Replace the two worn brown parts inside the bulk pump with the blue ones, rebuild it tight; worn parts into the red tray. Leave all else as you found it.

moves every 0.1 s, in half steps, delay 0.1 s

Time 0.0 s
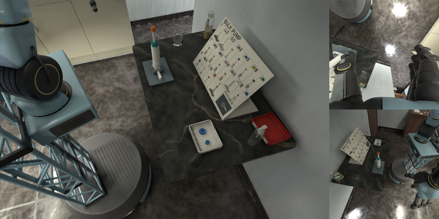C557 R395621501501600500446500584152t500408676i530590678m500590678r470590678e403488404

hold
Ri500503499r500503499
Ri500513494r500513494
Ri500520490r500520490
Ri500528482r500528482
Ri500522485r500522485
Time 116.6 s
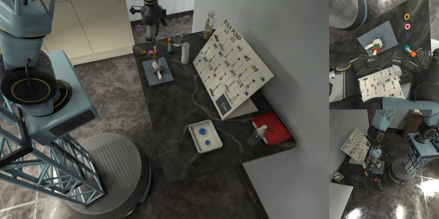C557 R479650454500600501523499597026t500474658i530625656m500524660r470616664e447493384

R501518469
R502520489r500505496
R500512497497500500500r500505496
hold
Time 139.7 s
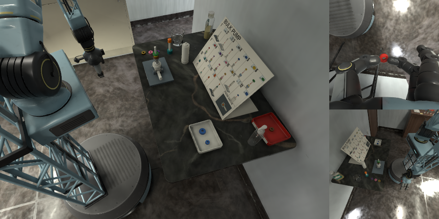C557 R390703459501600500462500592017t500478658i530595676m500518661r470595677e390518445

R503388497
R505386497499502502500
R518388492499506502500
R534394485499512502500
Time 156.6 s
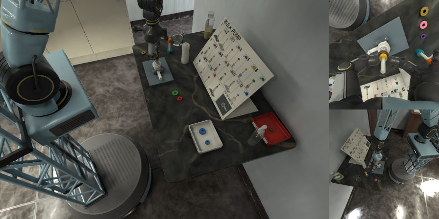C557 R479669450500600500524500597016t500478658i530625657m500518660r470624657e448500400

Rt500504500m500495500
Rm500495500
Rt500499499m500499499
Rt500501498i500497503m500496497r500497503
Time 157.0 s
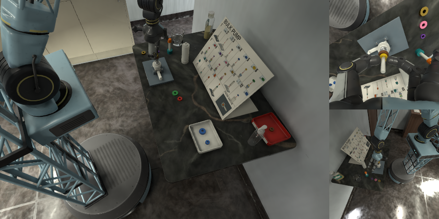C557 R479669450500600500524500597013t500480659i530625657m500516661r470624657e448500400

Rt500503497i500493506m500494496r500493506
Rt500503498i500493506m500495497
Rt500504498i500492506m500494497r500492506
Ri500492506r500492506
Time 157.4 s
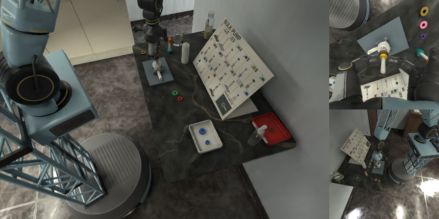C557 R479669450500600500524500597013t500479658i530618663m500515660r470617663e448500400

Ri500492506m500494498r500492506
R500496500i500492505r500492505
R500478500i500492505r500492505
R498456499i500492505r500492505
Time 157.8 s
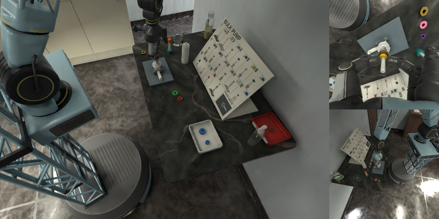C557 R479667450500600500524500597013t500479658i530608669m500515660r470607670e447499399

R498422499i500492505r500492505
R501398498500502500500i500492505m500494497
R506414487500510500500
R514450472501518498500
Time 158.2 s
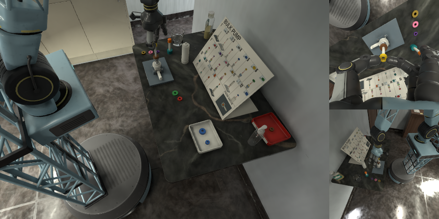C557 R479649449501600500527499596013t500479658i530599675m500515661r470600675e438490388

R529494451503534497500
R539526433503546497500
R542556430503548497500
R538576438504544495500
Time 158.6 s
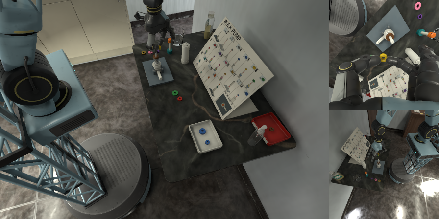C557 R486653436503600502555497584013t500479658i530598676m500515661r470600675e439490386

R534588442504542495500
R533592444504540495500
R532592445505536497500
R529592448507534495500
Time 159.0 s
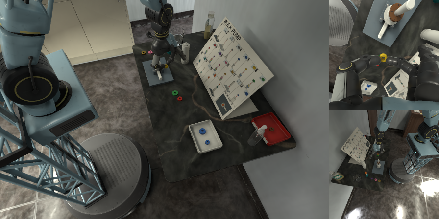C557 R493673424506600504577493563013t500479658i530598676m500515661r470600675e451498391

R521598460504526495500
R514600475503516497500
R506586490501508498500
R501564496
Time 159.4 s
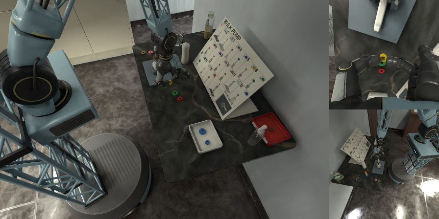C557 R497693418508600505585491551013t500479658i530598676m500515661r470600675e466512398

R500540500
R500522500t500503499m500495498
R500510500t500501499m500498499
Rt500499500m500501500
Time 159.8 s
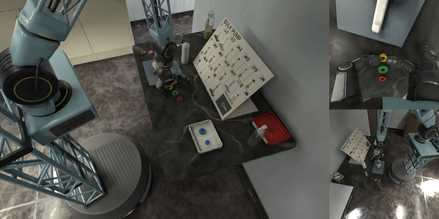C557 R497699418508600505585490551013t500479658i530598676m500515661r470600675e470517401

hold
Rt500498500m500502500
Rt500497500i500510494m500505500r500509494
Ri500515491r500514491
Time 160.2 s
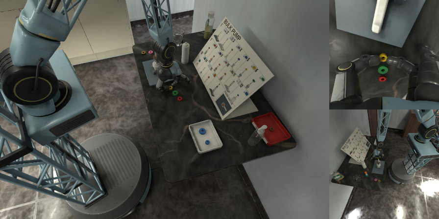C557 R497700418508600505585490551016t500478658i530599675m500517661r470601674e470517402

Rt500499500i500516490r500515490
Ri500515490r500516489
Rt500501500i500512490r500512491
Ri500510492r500509493
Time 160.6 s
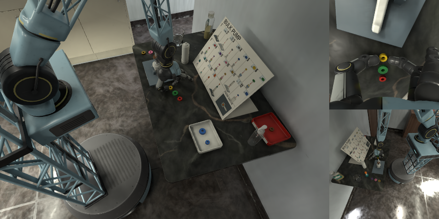C557 R497700418509600505585490551021t500477658i530618663m500520661r470620661e470517402

hold
Rr500502498
hold
hold
R500486500r500503497
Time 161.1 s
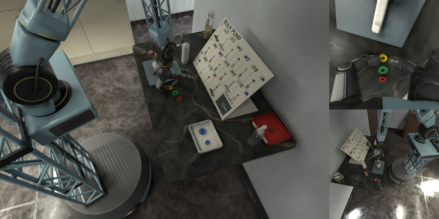C557 R497700418508600505585490551020t500477658i530624657m500520661r470622659e470517402

R500466500
R500440500
R498424499t500499500m500502499
R497432503500498500500t500495500m500505499
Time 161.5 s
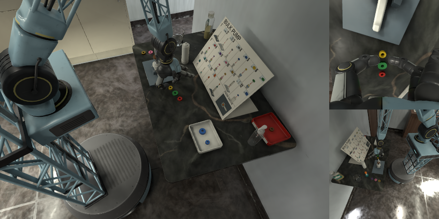C557 R497690418509599505585490551020t500477658i530624657m500520661r470622659e462508396

R494448510499494502500t500494500m500506500
R486448525496482502500m500505500
R477436541496472502500t500497500
R470422553495464503500
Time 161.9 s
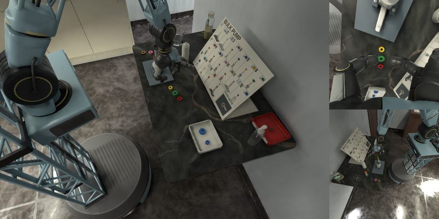C557 R495677422508600505580491559031t500472658i530624657m500526660r470622659e452499393

R466414558493460505500
R467414556495460503500
R470422550496464505500
R476442540496472505500
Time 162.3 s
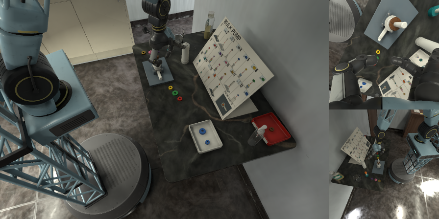C557 R488659434506600503559495580032t500471658i530624657m500527660r470622659e440491387

R484462531497480503500
R485476529497482503500
R482484530499478504500
R475490541499470504500
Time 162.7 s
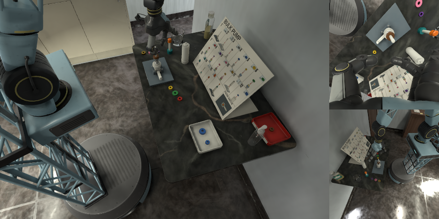C557 R484651441503600501545498589032t500471658i530624657m500527660r470622659e437489386

R472498550496466505500
R477512538497474503500
R490522521500486503500
R496516505
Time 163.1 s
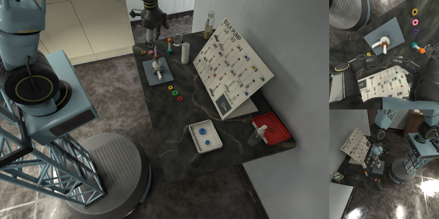C557 R479652450501600500525500597032t500471658i530624657m500527660r470622659e440492390

R500506500
hold
R501500498500500500500
R500500500
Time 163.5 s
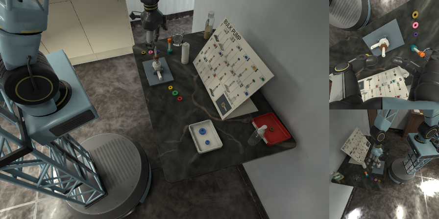C557 R479653450500600500524500597032t500471658i530624657m500527660r470622659e440492390

hold
hold
hold
R500516500
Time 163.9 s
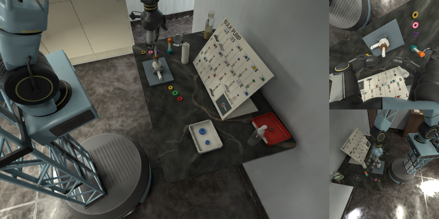C557 R479653450500600500524500597032t500471658i530624657m500527660r470622659e440492390

R500538500
R503566500
R501580498
R498568499
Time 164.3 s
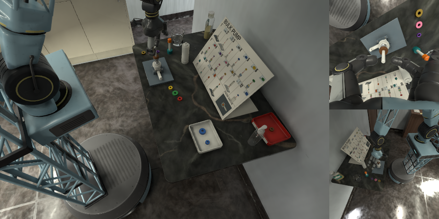C557 R479666450499600500524501597032t500471658i530624657m500527660r470622659e447498397

R500542500
R500518500
hold
hold
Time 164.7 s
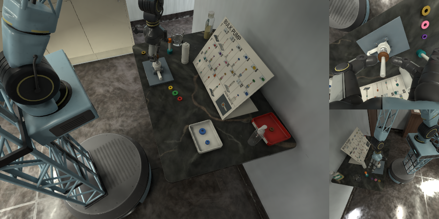C557 R479672450500600500524500597032t500471658i530624657m500527660r470622659e450502401

R498500499t500503500m500498500r500502498
Rt500507500m500495500
R500500500t500506500
Rm500495500r500503497
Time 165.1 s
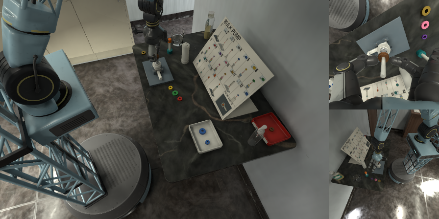C557 R478672450500600500524500597024t500476658i530624657m500523660r470621660e450502401

Rt500498500m500495500
Rm500495500
Rm500499500
Rt500501499m500498499r500503497
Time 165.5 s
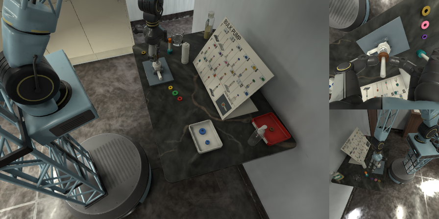C557 R479672450500600500524500597022t500474658i530624657m500519660r470621660e450502401

Rt500504498i500496504m500496497r500499501
Rt500505498i500491507m500495497r500494504
Ri500491508r500492506
Ri500492506r500492506
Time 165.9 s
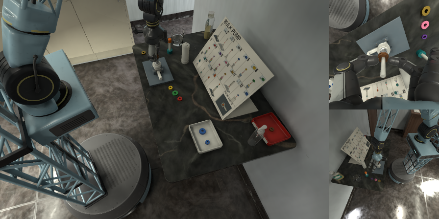C557 R479672450500600500524500597021t500475658i530617663m500519660r470615665e450502401

Ri500492506m500494498r500492505
Ri500492505r500492505
Ri500492505r500492505
R500498500i500493505r500492505
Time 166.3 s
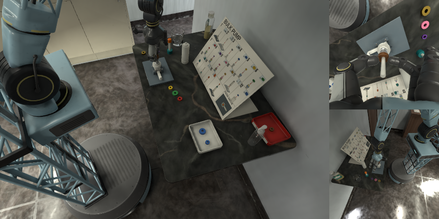C557 R479672450500600500524500597021t500475658i530608670m500519660r470606671e450502401

R500490500i500492504r500493504
R500476500i500495503
R500454500i500500499
R500434500i500498501r500498501
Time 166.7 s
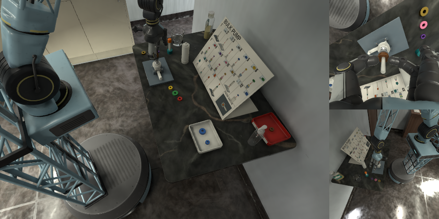C557 R479666450500600500524500597021t500475658i530601674m500519660r470599675e447498398

R498418499
R503412497500502500500i500495502r500498501
R515420486500508500500
R532434472499518502500
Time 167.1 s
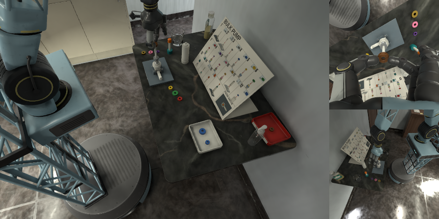C557 R480648449501600500527500596021t500475658i530597675m500519660r470598675e438490387

R558450455499532502500i500497501r500499500
R578464438497542500500
R587468430497546500500
R587470430498546499500m500494497r500498501
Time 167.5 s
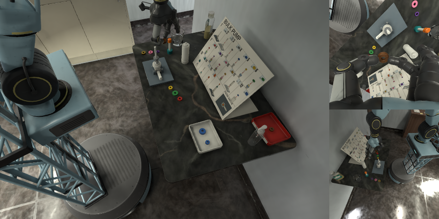C557 R495639436500600499553501585021t500475658i530595676m500519660r470597676e437487380

R587468430498546499500
R586468429498546499500
R587468430498546499500
R586470432498548499500
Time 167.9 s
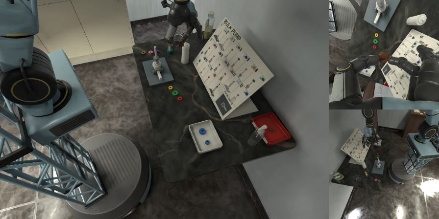C557 R514632421500600498580501561021t500475658i530595676m500519660r470595677e439487375

R587470430497548497500
R586470432498546496500
R579470436500542497500
R568474443500536497500
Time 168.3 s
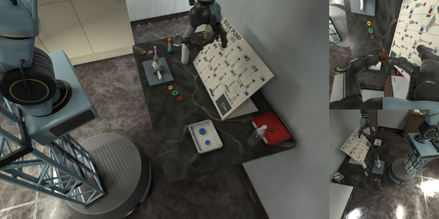C557 R532625405501600498596500529021t500475658i530595676m500519660r470595677e444489373

R554484457498528499500
R542492467498522499500
R550498461500526497500
R564498447500534497500
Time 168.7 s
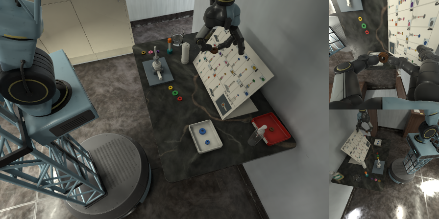C557 R543623396501600497600499508021t500475658i530595676m500519660r470595677e449491372

R580500435500542497500
R587500430500548497500
R590500427498548496500
R590502427498548496500
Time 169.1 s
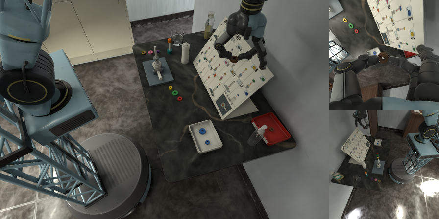C557 R562623381502600496596497474021t500475658i530595676m500519660r470595677e460497372

R589506429500548497500
R590512427501548496500
R590518427500548494500
R586524432498546496500
